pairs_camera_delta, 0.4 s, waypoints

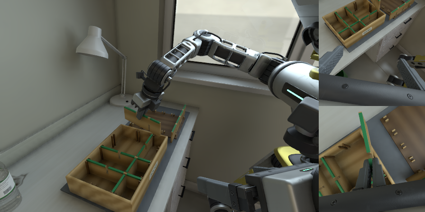R -73 37 646, -35 67 66, 65 -34 68, 5. L 123 118 269, -36 24 90, 93 0 37, 110. Camera 492, 4 -88 -47

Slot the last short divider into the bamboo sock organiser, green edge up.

R: position x=-19 y=+35 z=-46 rotation rx=+0.2 ry=-17.3 rz=-9.4 grip=-5 | L: position x=+0 y=+0 z=+0
